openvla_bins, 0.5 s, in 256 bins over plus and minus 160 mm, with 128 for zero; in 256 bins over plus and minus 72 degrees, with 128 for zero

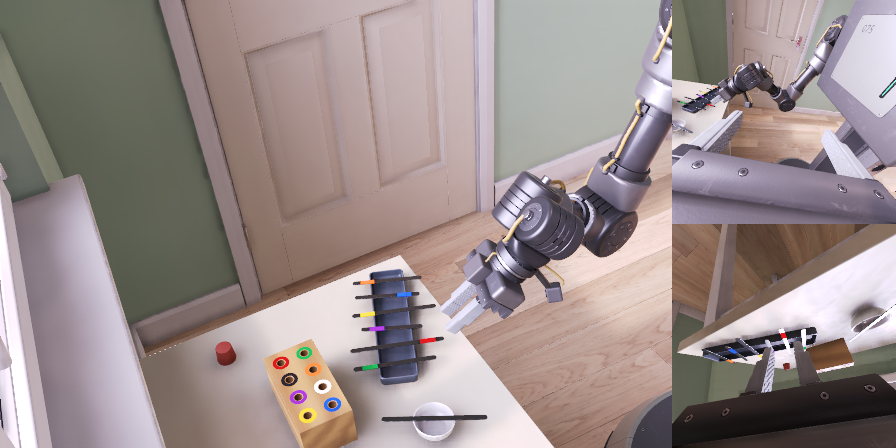R 179 143 1185, -58 66 48, 8 63 -77, 28. L 466 105 821, -13 -38 91, 97 -24 4, 110. Camera 948, -13 -76 -63

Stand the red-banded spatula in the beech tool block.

108 151 144 128 128 128 64 128 128 128 128 128 128 255
